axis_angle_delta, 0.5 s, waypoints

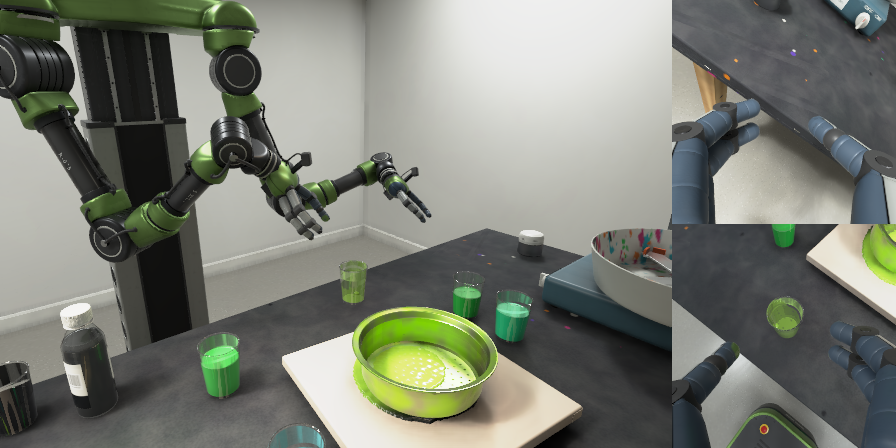R 484 202 173, 49 42 -76, 65 -76 0, 80, tips 0 -49 146, 12 48 147, -12 47 147. L 383 644 79, 78 15 -61, 41 -86 32, 42, tips 0 30 146, 12 -29 147, -12 -29 147. Camera 1153 -252 436, -76 57 -31, 60 80 -1

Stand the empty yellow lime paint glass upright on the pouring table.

done
